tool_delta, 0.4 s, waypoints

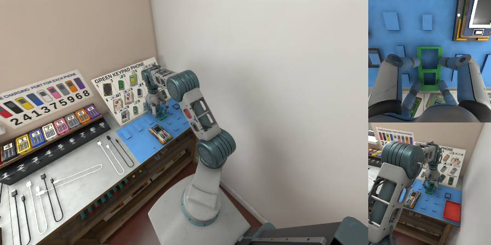R -178 632 648, 0 100 0, -100 0 2, 67, tips 0 -43 157, 43 0 158, 0 43 157, -43 0 157. Base. Camera 666, 0 76 65, 100 0 0

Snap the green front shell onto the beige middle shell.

R516496474500500500485t500505499i493500498m500493498r506500498 B500500500
